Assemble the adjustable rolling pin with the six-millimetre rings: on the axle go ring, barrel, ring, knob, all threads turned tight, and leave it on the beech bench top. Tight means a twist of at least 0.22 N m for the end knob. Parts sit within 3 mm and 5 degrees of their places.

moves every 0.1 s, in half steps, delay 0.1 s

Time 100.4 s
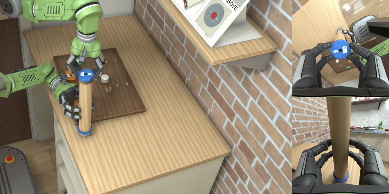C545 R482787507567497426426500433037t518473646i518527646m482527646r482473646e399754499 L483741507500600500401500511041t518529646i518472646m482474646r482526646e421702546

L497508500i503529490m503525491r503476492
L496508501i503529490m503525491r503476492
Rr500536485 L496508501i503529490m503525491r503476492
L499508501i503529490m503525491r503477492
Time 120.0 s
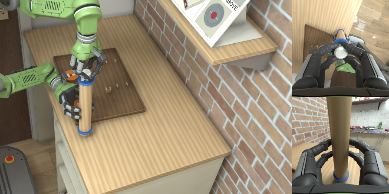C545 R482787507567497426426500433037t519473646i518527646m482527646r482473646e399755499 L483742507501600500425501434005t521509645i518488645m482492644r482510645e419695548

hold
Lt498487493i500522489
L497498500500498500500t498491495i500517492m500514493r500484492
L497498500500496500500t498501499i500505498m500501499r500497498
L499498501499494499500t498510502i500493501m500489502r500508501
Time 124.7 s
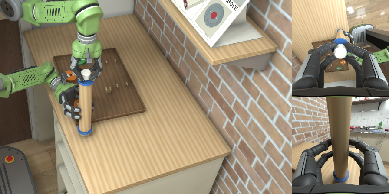C545 R482787507567497426426500433037t519473646i518527646m482527646r482473646e399754499 L483742507500600500401500485017t519517647i518484647m482486647r482514646e421705546

Ri499464484m499464485r499536484 L499498501499532499500t500486494i500520491m500517492r500483492
Ri499464484m499464485r499536484e500502500 L497498500499560499500t500484493i500522489m500518491r500481490e494486503
Ri499464484m499464485r499536484 L496496501501588499500t499484492i500524488m500518490r500480489
Ri499464484m499464485r499536484 L497496503501604499500m500518490r500480490
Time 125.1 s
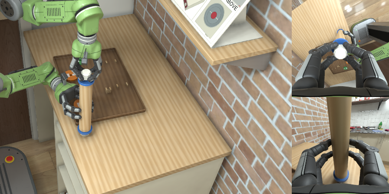C545 R482787507567497426426500433037t519473646i518527646m482527646r482473646e399754499 L483742507501600500401501510009t519512646i518488646m482491644r482510645e421704547

Ri499463484m499464485r499536484 L499496501500608500500t499484492i500526486m500521488r500478488
Ri499464484m499464485r499536484 L497496500501610501500t499482491i500529484m500524486r500475486
Ri499464484m499464485r499536484 L497496500501610499500t499480489i500532481m500527484r500472483
Ri499463485m499464485r499536484 L497496503501610499500m500526484
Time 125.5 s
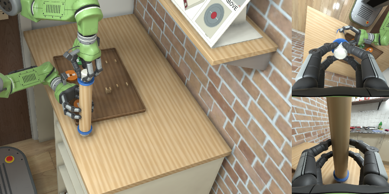C545 R482787507567497426426500433037t519474646i518527646m482527646r482473646e399754499 L483743507501600500436500577007t520511645i518488645m482491644r482510644e420699547

Ri499463485m499463485r499536484 L497496503500610500500t498482490i500530482m500525485r500473484
Ri499464485m499464485r499536484 L497496503501608501500t498483491i500530483r500473485e500490500
Ri499463484m499463485r499536484 L497496503503608500500
Ri499463484m499463484r499536484 L497496500501610499500e500494500
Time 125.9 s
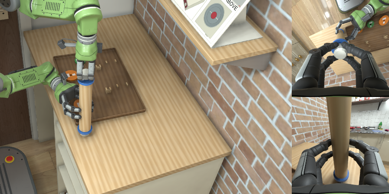C545 R482787507567497426426500433037t519473646i518527646m482527646r482473646e399755499 L483743507501600500510500600005t520510644i518488645m482492644r482510644e419697548

Re500496500 L497496500500610500500e501502499
Ri499463484m499463484r499536484 L497496503503610500500t498484491i500529484m500524486r500474485e503504497
Ri499464484m499463484r499536483 L497496503503610500500
Ri499464484m499463484r499536484 L497496503501610499500e499492501
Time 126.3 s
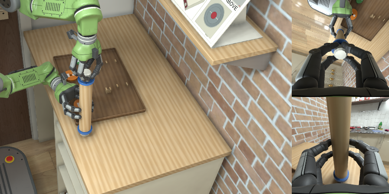C545 R482787507567497426426500433037t519473646i518527646m482527646r482473646e399754499 L483743507501600499571500570005t520510644i518488645m482492644r482510645e419697548

Ri499463484m499463484r499536484 L497496503501610499500e500498500
L497494503501610499500e501500499
Ri499464484m499463484r499536484 L499494501503610500500e501496499
Ri499464484m499463484r499536484 L499494501503608500500e501496499
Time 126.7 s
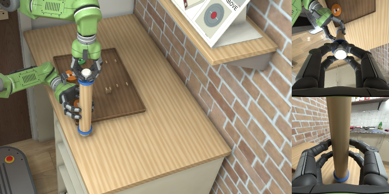C545 R482787507567497426426500433037t519473646i518527646m482527646r482474646e399755499 L483743507501600500599499488005t520510644i518488645m482492644r482510645e419697548

Ri499464484m499463484r499536484 L499494501501608499500e500496500
L497494503501610499500e499496501
Ri499463484m499463484r499536484 L497494503501610499500e500498500
Ri499463484m499463484r499536484 L497494503501610499500e500500500
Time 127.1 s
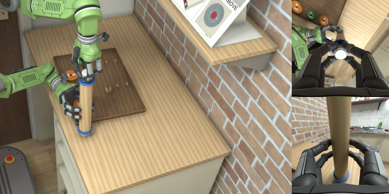C545 R482787507567497426426500433037t519473646i518527646m482527646r482474646e399755499 L483743507500600500562500421005t520510644i518488645m482492644r482510645e419696548

L499494501501610499500e500496500
Ri499463484m499463484r499536484 L499494501501610499500e500496500
Ri499464484m499463484r499536484 L497494500501610499500e500500500
L496494501501610499500
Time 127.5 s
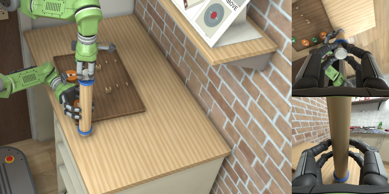C545 R482787507567497426426500433037t519473646i518527646m482527646r482474646e399755499 L483743507500600500487500401005t520510644i518488645m482492644r482510645e419696548

Ri499463484m499463484r499536484e500500500 L496494501500608500500e500496500
L499494501499574499500
L499494501499532499500
Lt498488494i500523489m500518491r500480490
